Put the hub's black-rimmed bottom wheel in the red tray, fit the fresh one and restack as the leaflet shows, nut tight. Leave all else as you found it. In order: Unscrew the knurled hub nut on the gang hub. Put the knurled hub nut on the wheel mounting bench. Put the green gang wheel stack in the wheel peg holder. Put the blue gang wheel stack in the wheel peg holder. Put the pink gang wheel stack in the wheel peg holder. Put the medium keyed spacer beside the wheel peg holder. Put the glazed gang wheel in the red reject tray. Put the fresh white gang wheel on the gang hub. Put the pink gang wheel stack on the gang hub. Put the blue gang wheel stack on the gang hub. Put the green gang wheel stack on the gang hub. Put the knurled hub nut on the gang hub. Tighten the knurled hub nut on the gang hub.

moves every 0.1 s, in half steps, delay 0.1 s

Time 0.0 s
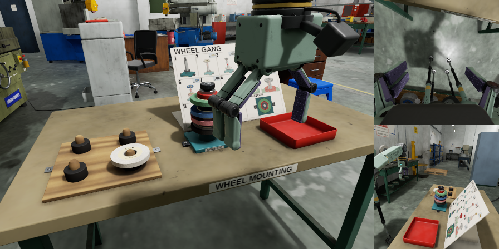C526 R527537322500600500589500546120e608508345

hold
B504503500
B515510500
B529520500
B540527500
B544530500
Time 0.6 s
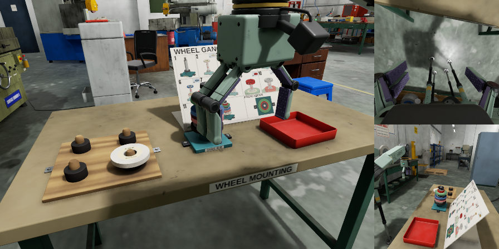C526 R519537327500600500589500546120e603508348

B540527500
B530520499
B515510500
hold
hold
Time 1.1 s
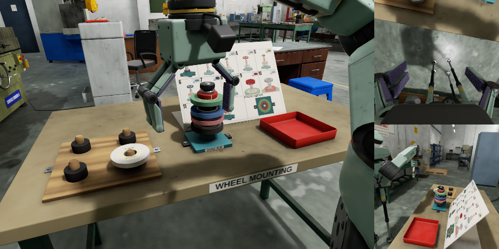C526 R503537336500600500589500546120e584508359

hold
hold
hold
R500496511500510500460
R502494525500522500460
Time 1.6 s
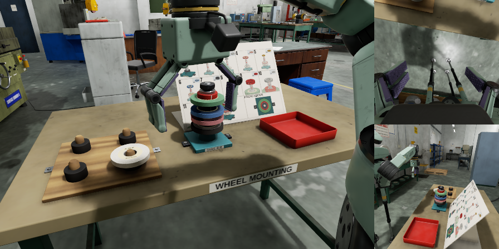C526 R503537335500600500589500546120e585508358

R502492536500530500460
R504490542500536500460
R503490544500538500460
R503490544500538500460
R503490544502538499461e513480479
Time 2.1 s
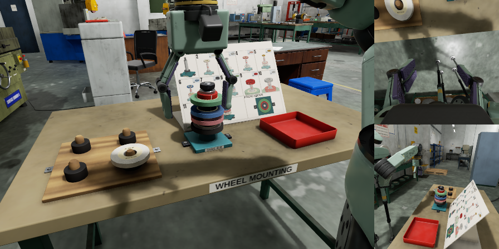C526 R504535345500600500598500518088e588506355

R502488542502538499500e511478478
R503488544502540499500
R503490544500538500500e501498497
R503490544501538502500e497510510
R503490544501538502500e499506507
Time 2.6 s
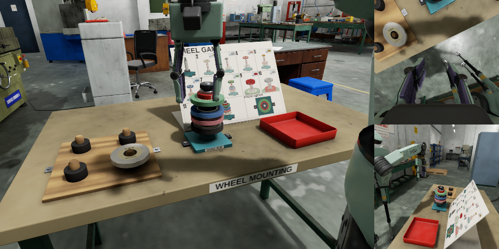C526 R505532356500600500599500484054e589502352

R503490544502538499500
R505492543502538499500
R503492544502538499500e494498500
R504494546500540500500e492510512
R501494545500538500500e491506510
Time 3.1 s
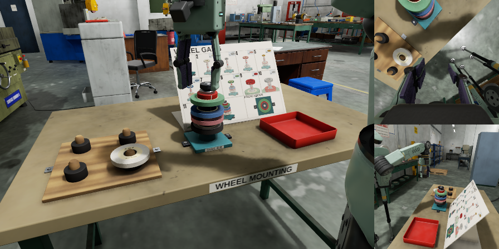C526 R506530368500600500587500451054e589501352

R503494544500538500500
R502494542502538499500
R502494542502538499500e491500504
R503494544500538500500e488512513
R503496544500538500500e489510511
